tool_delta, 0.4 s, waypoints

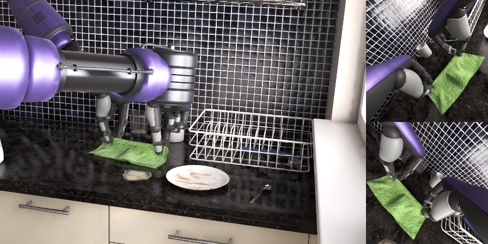R -62 568 1679, 0 100 0, 18 0 98, 0, tips 26 66 218, 42 90 220, 11 90 220, -17 73 99, -38 73 89. L -242 567 1768, 0 100 0, -72 0 -69, 0, tips 27 -68 218, 42 -92 220, 11 -92 220, -17 -72 99, -38 -72 90. Camera 614, 1 27 96, 100 -4 0

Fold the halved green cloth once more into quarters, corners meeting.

R513484447499500500500t502526491i497489496m499487493r499502499l501500499 L496523449500500500500t502476492i497513496m499512494r499496498l501500499
